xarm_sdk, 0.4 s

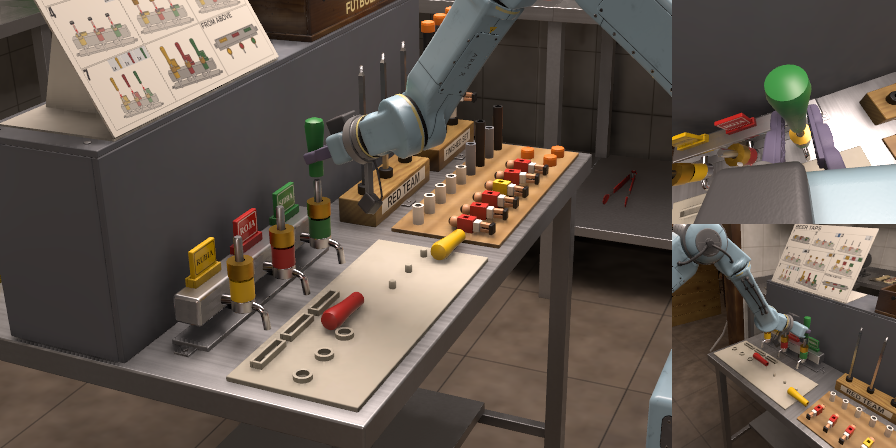R 747 -106 191, 89 -17 -42, -19 -98 1, 23. Base. Camera 8 1260 741, 42 -82 -39, -89 -44 -4
arm.set_servo_cartesian([746.6, -106.3, 191.4, 178.8, -65.1, -9.6])
arm.set_gripper_position(271)
base.move(0.0, 0.0, 0.0)

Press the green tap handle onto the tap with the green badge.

arm.set_servo_cartesian([744.9, -106.0, 189.1, 178.5, -65.0, -9.3])
arm.set_gripper_position(165)
